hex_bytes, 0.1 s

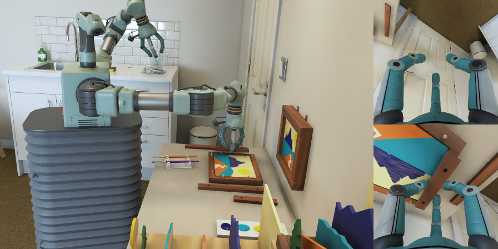R 211 540 1364, 0 100 0, 5 0 100, 30, tips 0 -26 147, 18 12 146, -18 12 146. L -144 201 1706, 37 91 17, -84 24 49, 47, tips 0 32 147, 27 -16 146, -27 -16 146. Base. Camera 593, 1 31 95, 100 -4 0

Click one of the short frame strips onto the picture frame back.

80580082C800800800E4B8008008008008008008008008008047FE7FD800800800AAE800800800800800800800800800800800800
